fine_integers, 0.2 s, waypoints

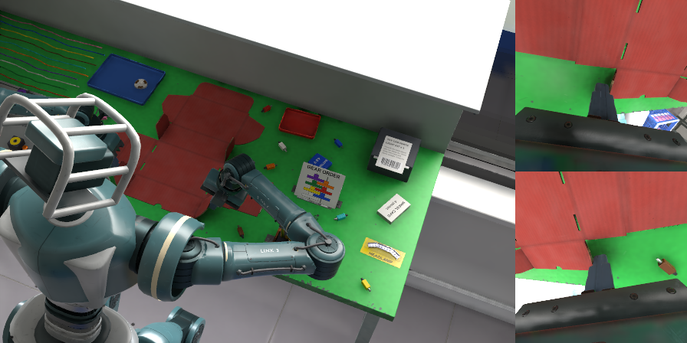R 354 -161 43, -1 34 -94, 0 -94 -34, 0. L 356 133 44, -1 -35 -94, 0 -94 35, 0. Base. Camera -507 -585 1511, 55 20 -81, 38 -93 3
35410,-16068,4277,-27907,-10,124,0,35566,13349,4407,27880,-72,-74,0,0,0,0

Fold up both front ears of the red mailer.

35454,-10861,4615,-28414,-17,91,0,35549,8201,4696,27889,-72,-85,0,-20,-3,-1
